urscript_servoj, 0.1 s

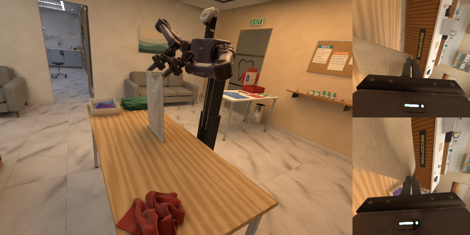R joints 131 31 -122 139 -71 -34 106, 473 -122 1272, 79 0 -62, 62 1 79, 4. L joints 68 47 -96 139 82 -102 102, 474 132 1272, 79 0 -62, 62 0 79, 4. Torso joints 942. Base. Camera 957 1106 1423, -50 -79 -36, -86 49 11
servoj([2.2861, 0.5332, -2.1227, 2.4336, -1.2443, -0.5947, 1.8419]) # right
rq_move(246) # right
servoj([1.1892, 0.8142, -1.6751, 2.4252, 1.4382, -1.7770, 1.7775]) # left
rq_move(246) # left
set_torso([0.942])
set_base([0.000, 0.000, 0.0000])

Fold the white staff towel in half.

servoj([2.2280, 0.5782, -2.1207, 2.3630, -1.1982, -0.6203, 1.7203]) # right
rq_move(255) # right
servoj([1.0175, 0.7689, -1.4833, 2.3501, 1.4371, -1.7435, 1.6421]) # left
rq_move(252) # left
set_base([0.000, 0.000, -0.0001])
